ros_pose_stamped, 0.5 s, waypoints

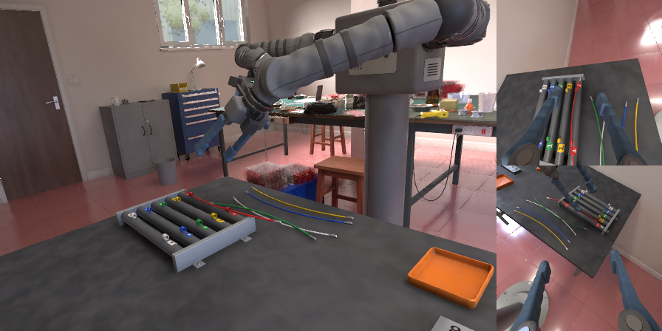R 512 -178 191, 58 37 -73, 73 -64 25, 124. L 717 -31 155, 34 -65 -68, -91 -6 -41, 74. Camera 1086 655 339, -54 -79 -28, -81 58 -9
right_pose: {position: {x: 0.5124, y: -0.1782, z: 0.1913}, orientation: {x: -0.829, y: -0.422, z: -0.366, w: 0.037}}
right_gripper: {position: 0.1238}
left_pose: {position: {x: 0.7172, y: -0.0315, z: 0.1549}, orientation: {x: 0.615, y: -0.679, z: 0.389, w: 0.100}}
left_gripper: {position: 0.0740}

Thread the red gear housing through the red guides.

finished: true
